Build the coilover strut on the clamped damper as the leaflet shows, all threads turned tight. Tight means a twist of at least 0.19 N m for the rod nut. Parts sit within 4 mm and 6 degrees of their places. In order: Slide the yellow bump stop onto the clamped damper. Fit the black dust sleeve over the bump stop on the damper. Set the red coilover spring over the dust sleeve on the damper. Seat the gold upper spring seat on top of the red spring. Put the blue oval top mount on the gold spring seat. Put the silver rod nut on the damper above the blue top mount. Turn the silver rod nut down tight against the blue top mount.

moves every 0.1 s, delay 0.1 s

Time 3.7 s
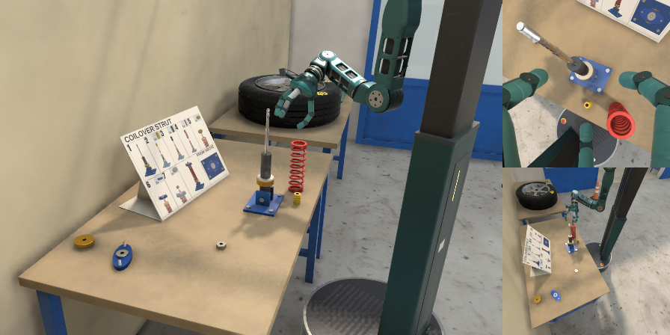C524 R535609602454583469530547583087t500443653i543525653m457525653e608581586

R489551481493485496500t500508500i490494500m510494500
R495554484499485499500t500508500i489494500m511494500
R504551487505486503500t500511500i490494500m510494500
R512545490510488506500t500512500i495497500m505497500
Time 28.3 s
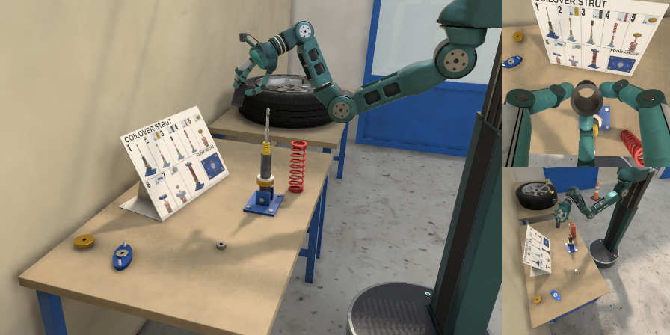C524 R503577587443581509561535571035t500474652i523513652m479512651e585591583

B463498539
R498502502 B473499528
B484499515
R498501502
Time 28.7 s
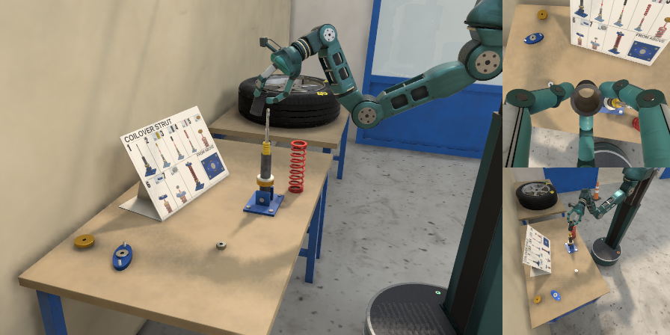C524 R516578570442581503553535577035t500474652i523513652m479512651e596591575

hold
hold
hold
R501499500500501500500
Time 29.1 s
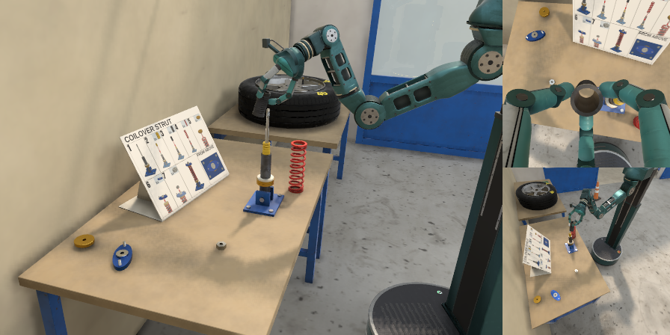C524 R515578570442582503553535577035t500474652i523513652m479512651e596591575

hold
hold
hold
R500500500
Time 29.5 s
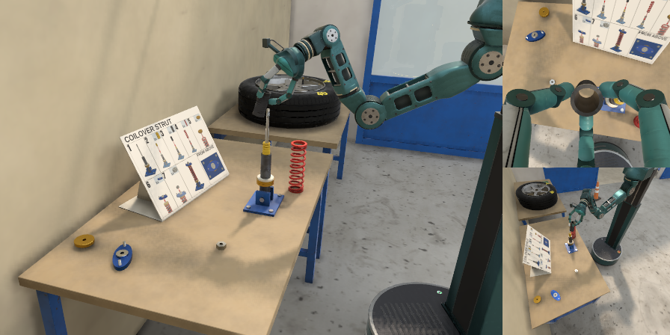C524 R516578570442582503554535576035t500474652i523513652m479512651e596591575

hold
B500500500
R506498507500501498500
R513496517501503496500
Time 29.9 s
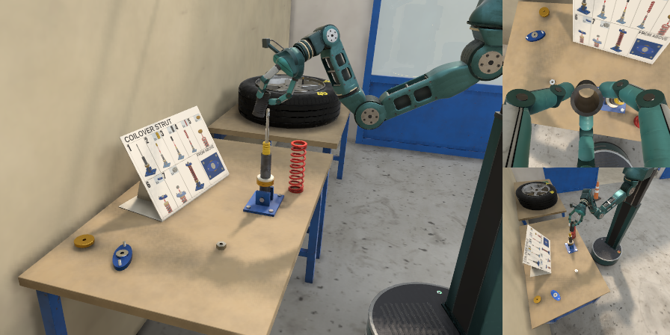C524 R516578570443582503554535577035t500474652i523513652m479512651e596591575

R520494529502505493500
R526493538503507490500
R524492536503506491500
R518494528502505493500
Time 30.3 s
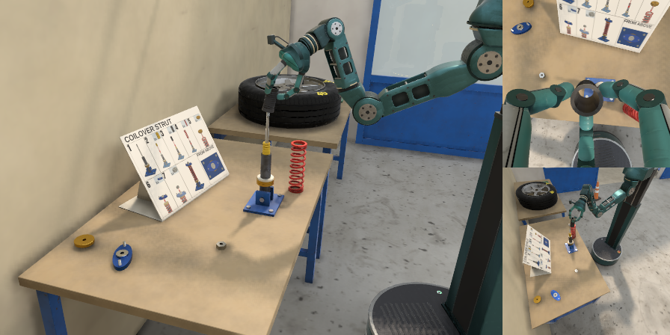C524 R525576582452587509563527573035t500474652i523513652m479512651e595587582

R510497516501503495500
hold
hold
hold
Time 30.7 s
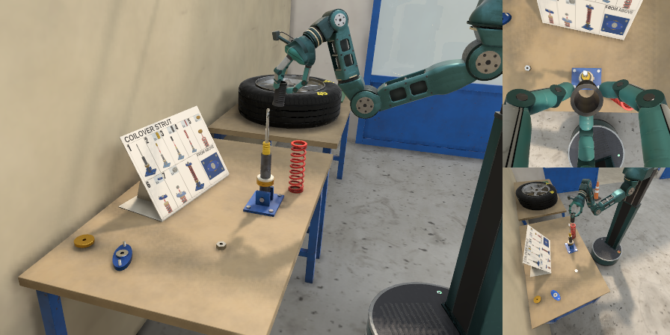C524 R529574588457590512567523571035t500474652i523513652m479512651e595585585

R489502502500500497500
R478504504500500494500
R475506505500500494500
R480509504499500495500
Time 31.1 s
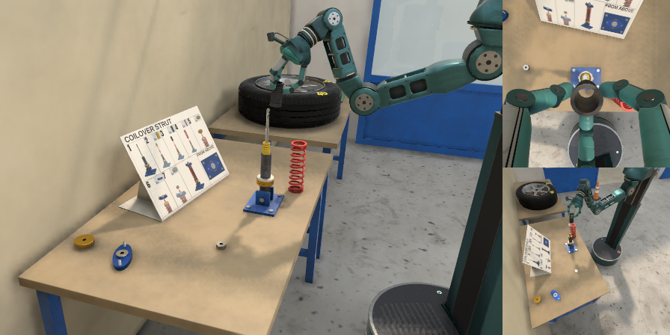C524 R524576589462592511568519571035t500474652i523513652m479512651e592580585

R488518502
R496528501
R500540500
R500545500
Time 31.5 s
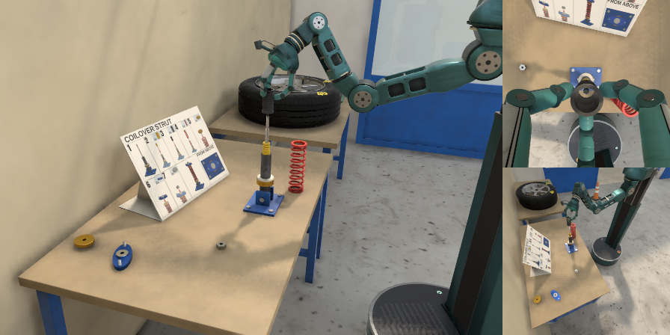C524 R520585590465593510569518571035t500474652i523513652m479512651e595585584

R500547500
R500542500
R501532500
R501522501
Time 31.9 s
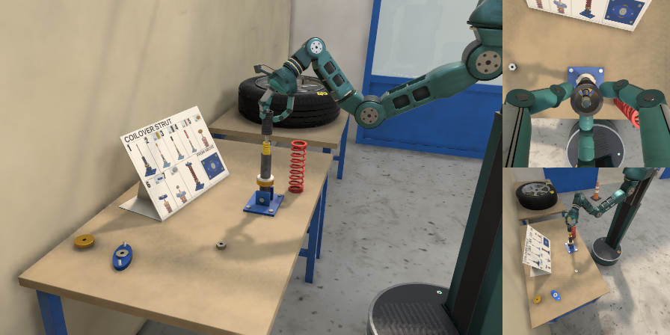C524 R520603590465593510569518571035t500474652i523513652m479512651e601596582

R500516500
R500516500
R500519500501500502500
R501521500501500504500
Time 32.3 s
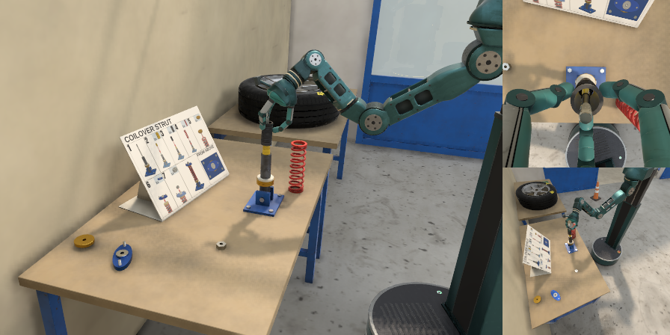C524 R520610590465593511568518571035t500474652i523513652m479512651e604600581

R501518500501500504500
R501512500
R500506500
R500502500
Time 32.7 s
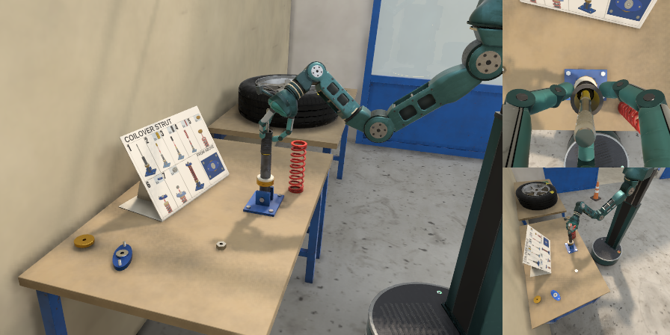C524 R520617590461591512568520571035t500474652i523513652m479512651e607604580

R500501500
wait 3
Rt500501500i498498500m501500500
Rt500500501i499500500
Rt500499500i501501500m499501500
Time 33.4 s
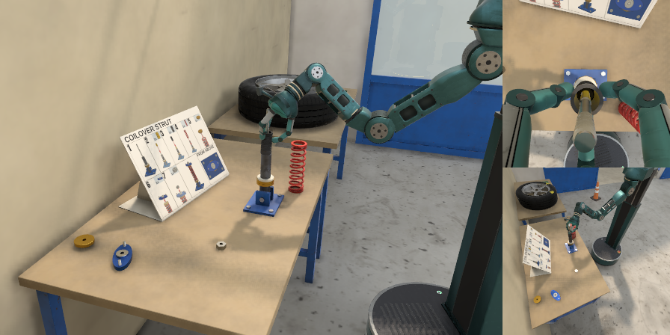C524 R520617590461591512568520571036t500474653i523514652m479512651e607604580

Rt500498500i502501500m498501500
Rt500498499i502501500m497502500
Rt500497500i503502500m497502500
Rt500493500i505503500m494503501
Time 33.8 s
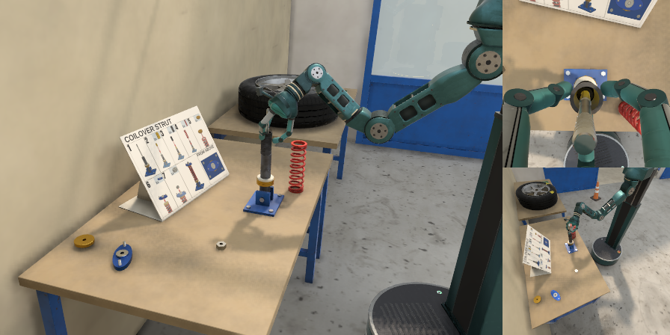C524 R520617590461591512568520571042t500471652i526515652m476514651e607604580

Rm494503501
Rm495503501
Rt500498500i502501500
hold
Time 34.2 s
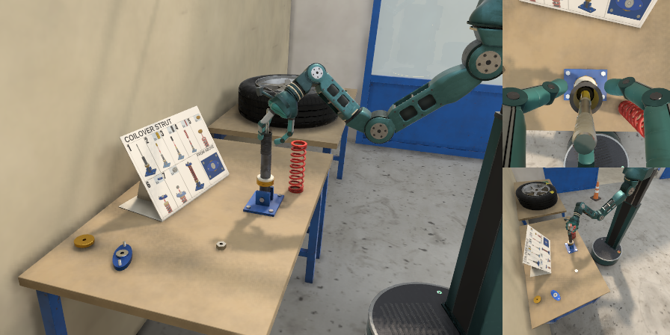C524 R520617590461591512568520571054t500465652i530518652m470517652e607604580

hold
Rm499501500
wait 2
R500488500t500494500i505503500m495503500
R500474500t500489500i510506500m490506500
R500459500i509505500
R502452500500501500500
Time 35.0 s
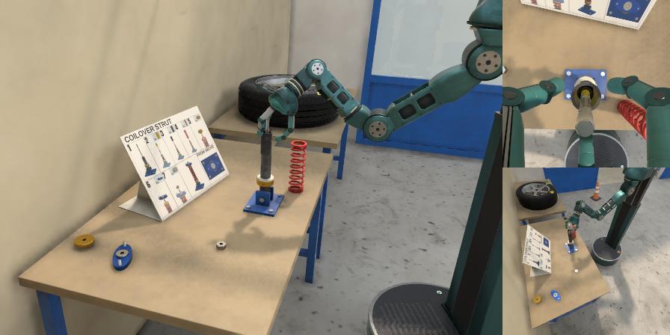C524 R520610590461591512568520571068t500457653i536521652m464521652e604600581

R506450502500502501500
R512455505500504503500
R521468513500507505500
R530483520499510506500
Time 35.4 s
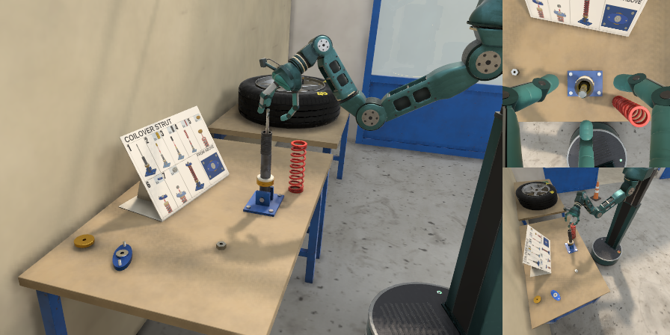C524 R523591591458590514570522568076t500454652i540523652m460523652e600594584

R535502526499511505500
R535515531499511504500
R531527533500509503500
R527533533499507503500
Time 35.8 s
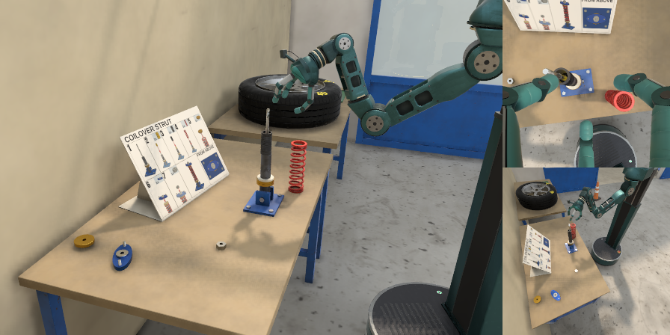C524 R538592602454587519578528557076t500454652i540523652m460523652e611605588

R523538531499506502500
R521541530499505501500
R517542525500504500500
R513543520500503500500
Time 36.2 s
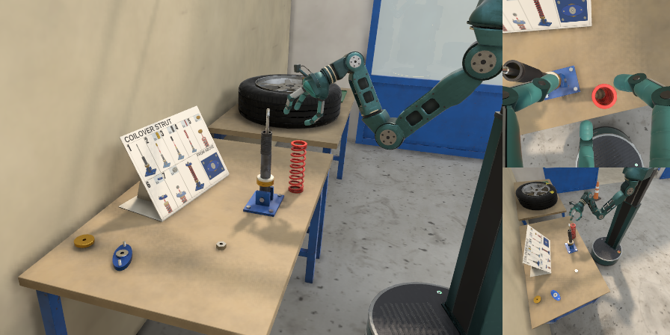C524 R547608615453586522581531550076t500454652i540523652m460523652e626616589

R508536511
R504526505500501500500
R501514502
hold
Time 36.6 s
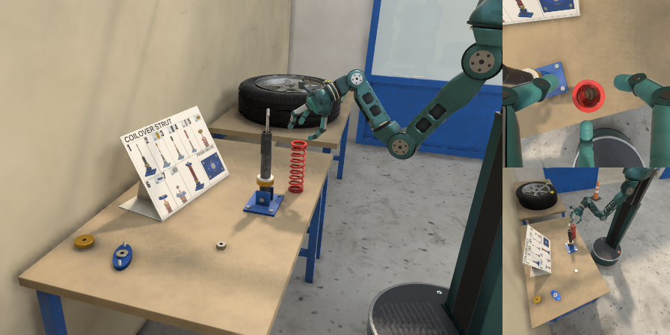C524 R550621619454586523582531548076t500454652i540523652m460523652e633621587

hold
hold
R500510500
R500520499
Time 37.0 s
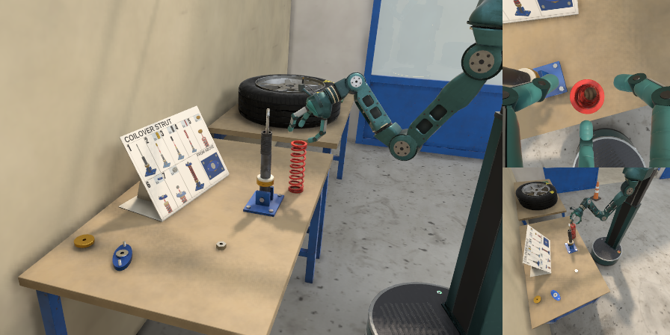C524 R550622619454586523582531548076t500454652i540523652m460523652e634622586

R500529499
R500531500
R500534500
R500532500t500502500i498499500m502499500
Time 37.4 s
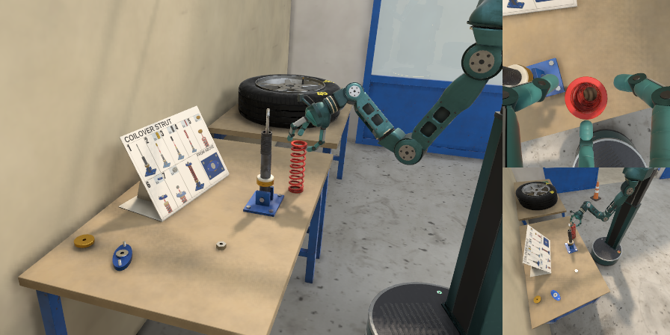C524 R550634619454586523582531548076t500454652i540523652m460523652e639625583

R500527499t500505499i495497499m505497499
R501521499t500502500i498499500m502499500
R500511500500500501500t500505499i494496499m506496499
Rt500499501i501501501m499500501
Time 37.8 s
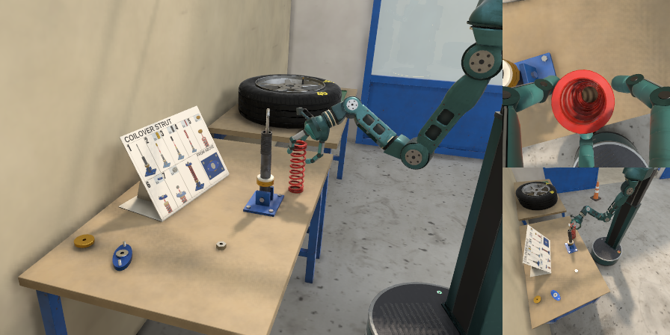C524 R550644619454586523582531548069t500457652i537521652m463522652e642627580

R500500500
Rt500502501i499499501m501499501
Rt500505500i496498500m504498500
Rt500506500
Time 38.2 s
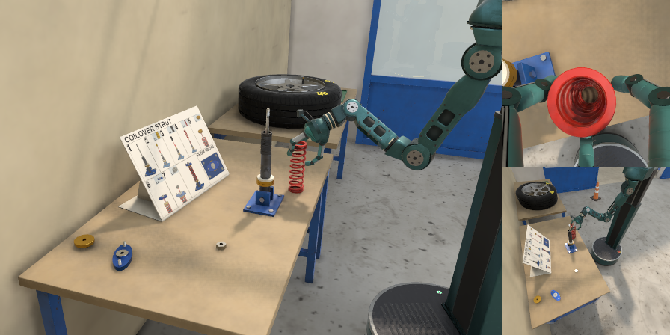C524 R550645619453585523582532548067t500458653i536521653m464521652e642627580

Rt500506500i495497500m504497500
Rt500506500i495497500m504498500
Rt500501500m504498500
Ri495497500m499500500
